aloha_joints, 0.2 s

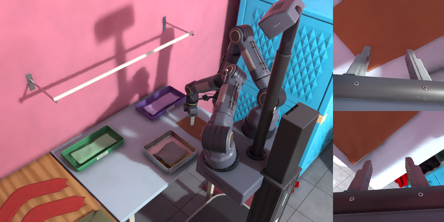R joints -3 51 -15 120 -26 13 -36, 358 -214 58, -6 5 -100, 82 -56 -8, 55. L joints -63 91 -53 80 -122 -52 57, 449 -82 57, -3 2 -100, -82 56 4, 58. Torso joints 590. Base. Camera -489 1031 1351, 55 -53 -65, -69 -73 2
[-1.108, 1.592, -0.929, 1.404, -2.138, -0.913, 0.991, 0.53, -0.055, 0.886, -0.270, 2.091, -0.453, 0.231, -0.636, 0.50, 0.590, 0.000, 0.000, 0.000]

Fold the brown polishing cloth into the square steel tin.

[-1.118, 1.570, -0.914, 1.467, -2.116, -0.879, 1.068, 0.55, -0.075, 0.899, -0.262, 2.062, -0.501, 0.250, -0.686, 0.55, 0.590, 0.000, 0.000, 0.000]
